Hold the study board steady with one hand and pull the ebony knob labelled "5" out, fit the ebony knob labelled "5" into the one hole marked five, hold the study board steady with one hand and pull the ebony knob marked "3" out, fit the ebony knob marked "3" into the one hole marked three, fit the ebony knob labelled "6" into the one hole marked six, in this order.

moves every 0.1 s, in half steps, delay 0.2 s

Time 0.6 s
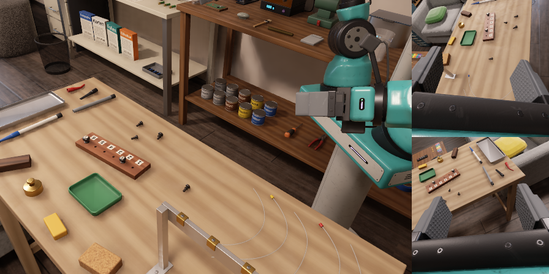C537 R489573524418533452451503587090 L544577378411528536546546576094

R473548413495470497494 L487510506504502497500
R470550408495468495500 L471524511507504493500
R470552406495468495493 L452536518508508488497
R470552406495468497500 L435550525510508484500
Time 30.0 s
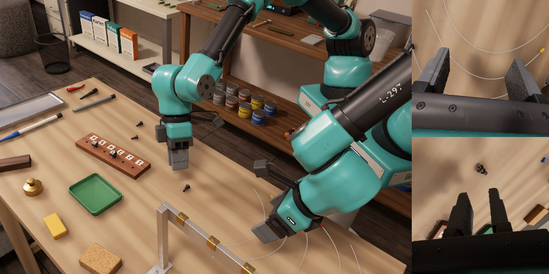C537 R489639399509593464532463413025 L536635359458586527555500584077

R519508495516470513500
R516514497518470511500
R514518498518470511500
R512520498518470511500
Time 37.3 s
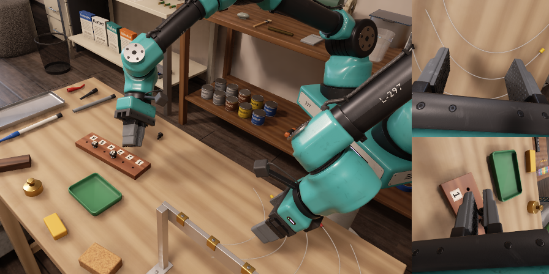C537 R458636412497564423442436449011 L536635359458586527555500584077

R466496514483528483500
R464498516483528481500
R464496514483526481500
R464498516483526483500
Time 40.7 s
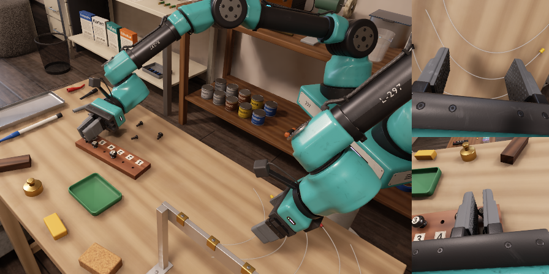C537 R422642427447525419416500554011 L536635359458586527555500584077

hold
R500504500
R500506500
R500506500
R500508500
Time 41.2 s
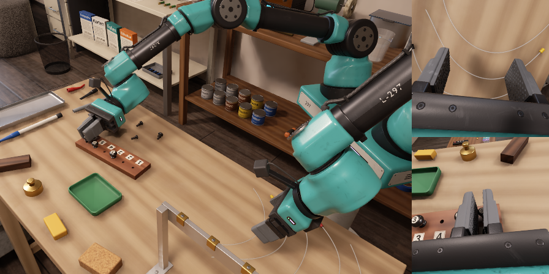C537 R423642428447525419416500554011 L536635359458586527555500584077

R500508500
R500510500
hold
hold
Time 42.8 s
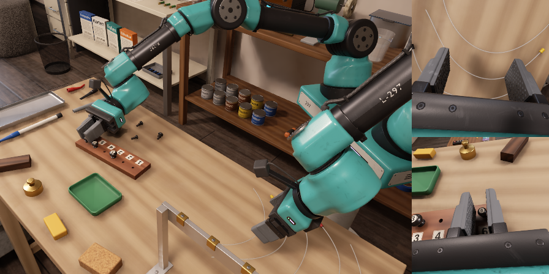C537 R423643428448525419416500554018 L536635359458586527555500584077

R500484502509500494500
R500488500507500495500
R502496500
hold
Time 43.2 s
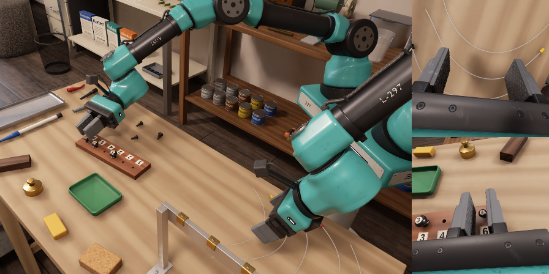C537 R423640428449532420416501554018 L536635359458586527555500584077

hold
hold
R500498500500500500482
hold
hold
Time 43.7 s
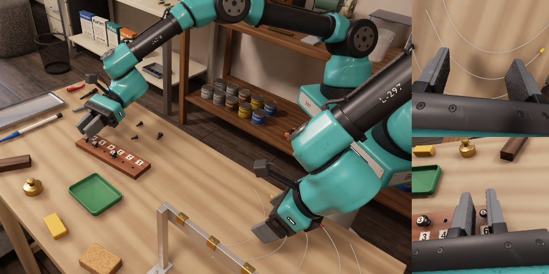C537 R423640428449533421416501554018 L536635359458586527555500584077

hold
R500504500
R500508500
R500510500
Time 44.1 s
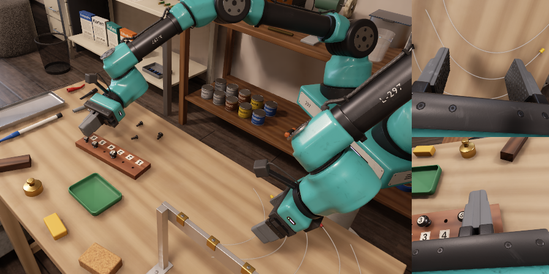C537 R423640428449533421416501554000 L536635359458586527555500584077

R500514500
R502518500
R502522500
hold
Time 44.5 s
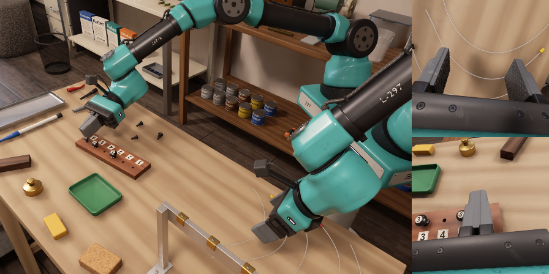C537 R423641428449533421416500554000 L536635359458586527555500584077

R502514500
R502512500
R502508500
R502502500
R500498498
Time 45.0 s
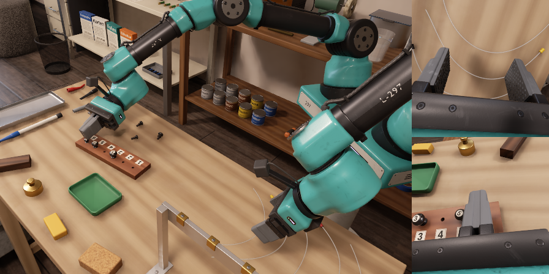C537 R423642428449532420416500554000 L536635359458586527555500584077

R500496498
hold
R500498500500500500518
hold
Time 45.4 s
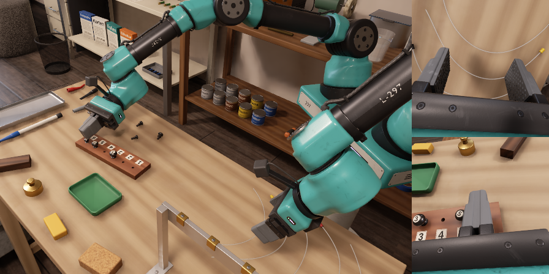C537 R423642428449533421416501554000 L536635359458586527555500584077

hold
hold
hold
hold
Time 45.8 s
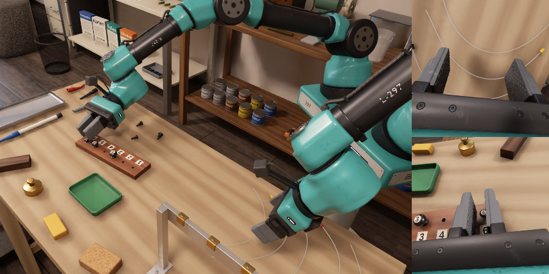C537 R423642428449533421416501554018 L536635359458586527555500584077

R500504500
R498508498
R498512498
R499512496
R500510498
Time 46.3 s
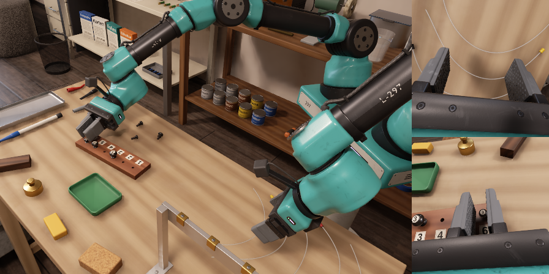C537 R422643428449533421416501554018 L536635359458586527555500584077

hold
R498500500
R498500500500500500482
R500500500
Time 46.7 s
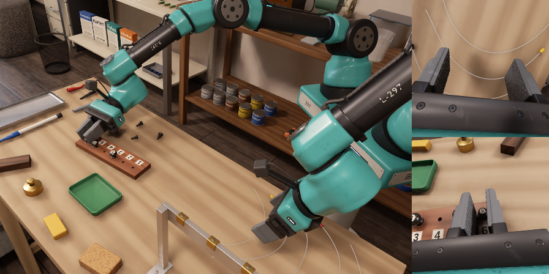C537 R422644427449533421416501554018 L536635359458586527555500584077

hold
hold
hold
R500498500
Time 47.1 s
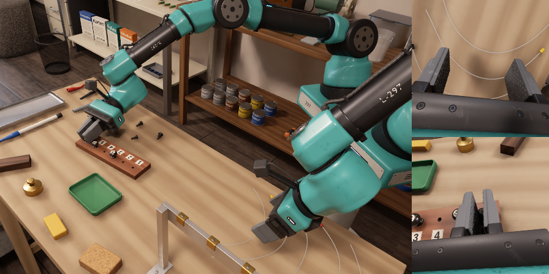C537 R422644427449533421416501554011 L536635359458586527555500584077

R500496500
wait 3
R500502500
R500502500500500500510
R500502500500500500507
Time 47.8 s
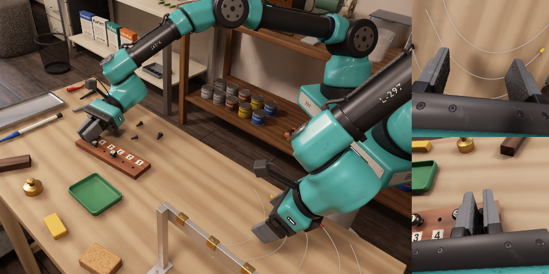C537 R422644427449533421416501554011 L536635359458586527555500584077

hold
hold
hold
R500496500
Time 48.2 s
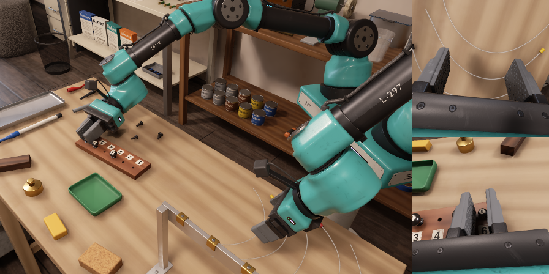C537 R422644427449533421416501554018 L536635359458586527555500584077

R502488500
R507476503
R514466510500500500506
R521462517
R527464518500498500515
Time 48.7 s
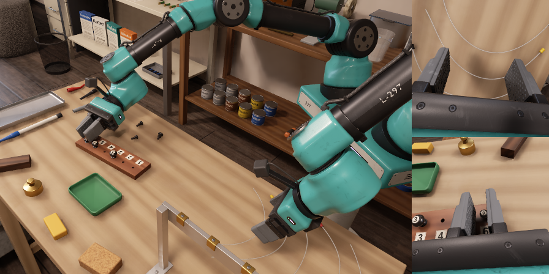C537 R423642428449533421416501554018 L536635359458586527555500584077

R527470518
R527474518500498498516
R525476518
R523478514500500500512
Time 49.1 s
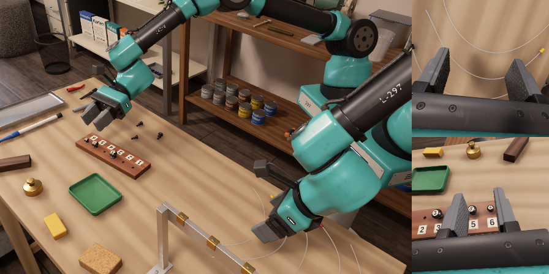C537 R427635431449533420416501554037 L536635359458586527555500584077

R523480516
R525478518
R525476516
R523478514
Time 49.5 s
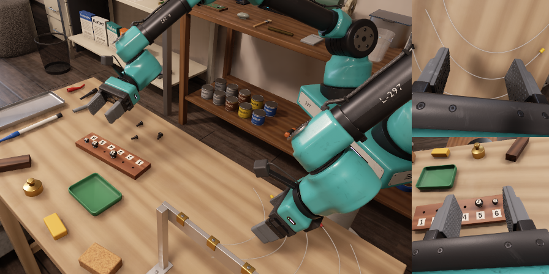C537 R434629435450533420416501554058 L536635359458586527555500584077

R516484511500500500500
R510490509500500502503
hold
R500500502500500500500
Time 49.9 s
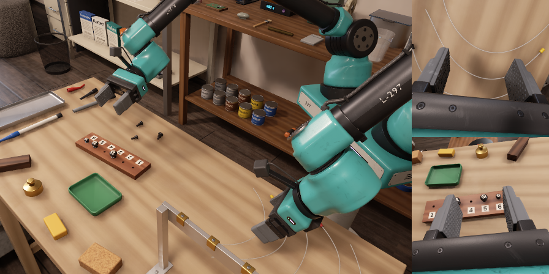C537 R438624438449533420416501554058 L536635359458586527555500584077

R500500500
hold
hold
hold
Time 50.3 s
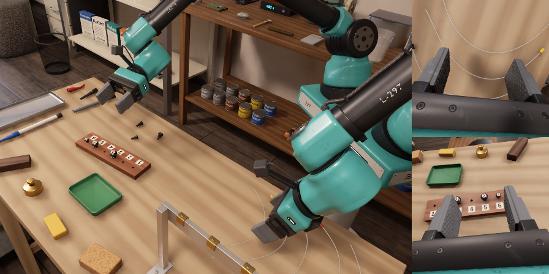C537 R439624439449533420416500554061 L536635359458586527555500584077

hold
hold
hold
hold
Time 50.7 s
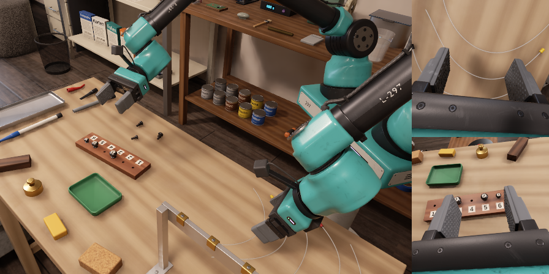C537 R439624439449533420416500554061 L536635359458586527555500584077

hold
hold
hold
hold
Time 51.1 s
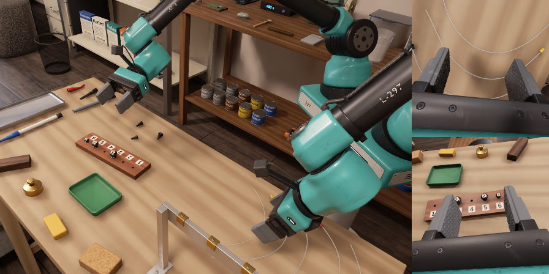C537 R439624439449533420416500554061 L536635359458586527555500584077

done
